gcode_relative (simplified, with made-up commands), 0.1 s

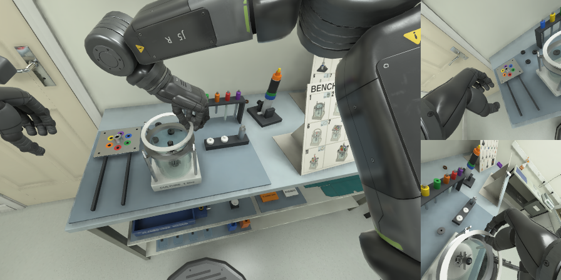R 450 -46 1011, -3 -1 -100, 0 -100 1, 3, tips 15 37 124, 24 54 125, 6 54 126, -10 43 56, -22 41 51. L 414 248 1057, 0 0 -100, -100 -9 0, 39, tips 15 -20 125, 21 -74 126, 4 -74 125, -12 -75 122, -27 -77 109. Base. Head -13 41. Camera 132 -16 1302, 65 -16 -74, -22 -98 3

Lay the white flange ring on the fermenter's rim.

T1 G91 G1 X-0.3 Y0.4 Z-7.2 A-0.1 B0.2 C0.0 S0.0
T2 G91 G1 X0.0 Y0.0 Z0.0 A0.0 B0.0 C0.0 S39.7
